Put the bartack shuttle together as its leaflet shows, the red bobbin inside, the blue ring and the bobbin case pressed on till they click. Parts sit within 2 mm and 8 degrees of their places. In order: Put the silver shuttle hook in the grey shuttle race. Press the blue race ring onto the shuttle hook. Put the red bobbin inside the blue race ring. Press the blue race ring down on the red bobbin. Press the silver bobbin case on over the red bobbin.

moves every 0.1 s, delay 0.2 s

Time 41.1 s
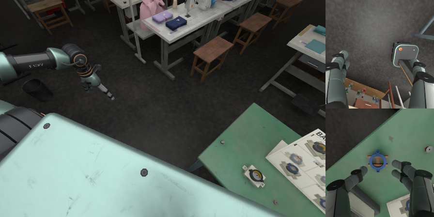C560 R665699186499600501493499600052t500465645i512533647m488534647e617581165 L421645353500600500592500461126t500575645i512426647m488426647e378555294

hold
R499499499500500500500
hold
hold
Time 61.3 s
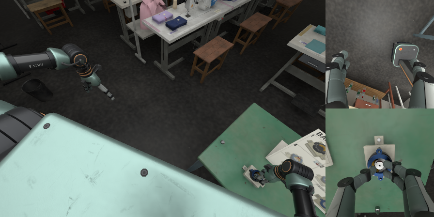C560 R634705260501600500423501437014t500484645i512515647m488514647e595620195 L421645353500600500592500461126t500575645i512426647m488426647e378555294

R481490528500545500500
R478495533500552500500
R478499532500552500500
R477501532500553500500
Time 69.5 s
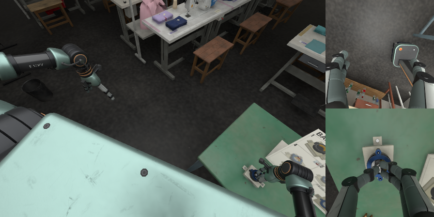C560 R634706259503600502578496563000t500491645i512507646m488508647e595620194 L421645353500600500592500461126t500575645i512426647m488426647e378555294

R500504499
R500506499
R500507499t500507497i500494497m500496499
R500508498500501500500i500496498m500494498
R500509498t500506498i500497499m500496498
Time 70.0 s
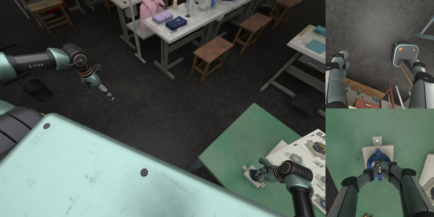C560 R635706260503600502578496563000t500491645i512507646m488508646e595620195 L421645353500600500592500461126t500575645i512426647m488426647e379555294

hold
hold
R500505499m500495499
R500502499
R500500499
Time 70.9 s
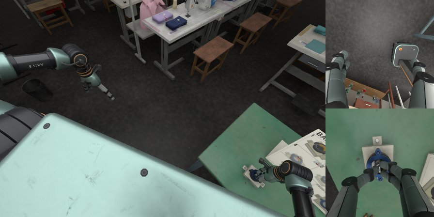C560 R634706259503600502578496562000t500491645i512507646m488508647e594620194 L421645353500600500592500461126t500575645i512426647m488426647e378555294

hold
Rt500506497i500496498
R500498499
hold
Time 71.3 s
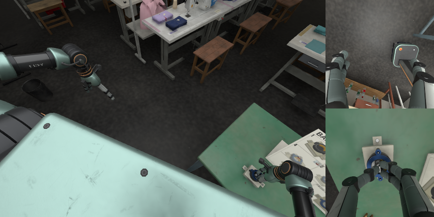C560 R634706259503600502578496562000t500491646i512507647m488508647e594620194 L421645353500600500592500461126t500575645i512426647m488426647e378555294

hold
Rt500503499i500498499m500497499
Rt500500501i500500501m500500501
Rt500498500i500502500m500502500
R500498499t500497500i500503500m500503500
Rt500496499i500504499m500504499
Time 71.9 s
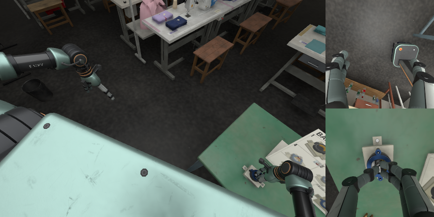C560 R634706259503600502578496562000t500490646i512508647m488508647e594620194 L421645353500600500592500461126t500575645i512426647m488426647e378555294

Rt500495500i500505500m500506500
Rm500505500
Ri500503500m500503500
Ri500502500
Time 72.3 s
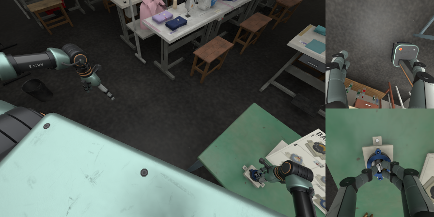C560 R634705259503600502578496562009t500486646i512512646m488512647e595620194 L421645353500600500592500461126t500575645i512426647m488426647e378555294

hold
R500497499
R500494499
R500486499
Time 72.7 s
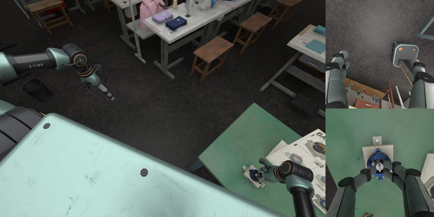C560 R634705259503600502578496562014t500484646i512515646m488515647e595620194 L421645353500600500592500461126t500575645i512426647m488426647e378555294

R500476499
R500466499
R500460498
R500458498
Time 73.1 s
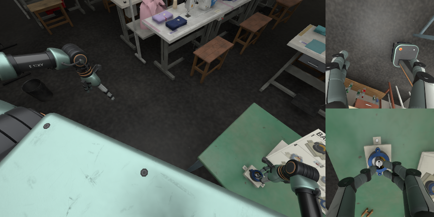C560 R634698259503600502578496562014t500484646i512515646m488515647e596618191 L421645353500600500592500461126t500575645i512426647m488426647e378555294

R500462498
R500470499
R500479499
R500488500
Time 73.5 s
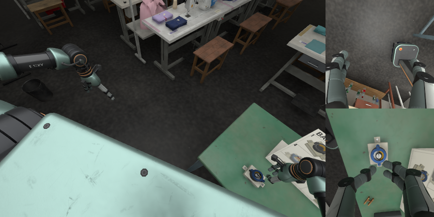C560 R634682259504600502578496562014t500484646i512515646m488515647e604611185 L421645353500600500592500461126t500575645i512426647m488426647e378555294

R500495500
R500498499
hold
hold
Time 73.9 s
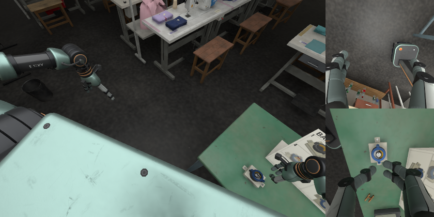C560 R634678259503600502578496562014t500484646i512515646m488515647e607608183 L421645353500600500592500461126t500575645i512426647m488426647e378555294

hold
hold
hold
hold
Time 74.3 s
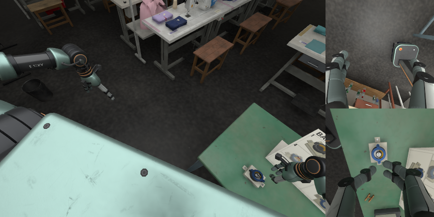C560 R634678259503600502578496562014t500484646i512515646m488515647e608607183 L421645353500600500592500461126t500575645i512426647m488426647e378555294

hold
hold
hold
hold
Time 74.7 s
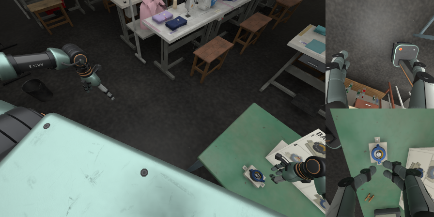C560 R634678259503600502578496562014t500484646i512515646m488515647e608607183 L421645353500600500592500461126t500575645i512426647m488426647e378555294

done
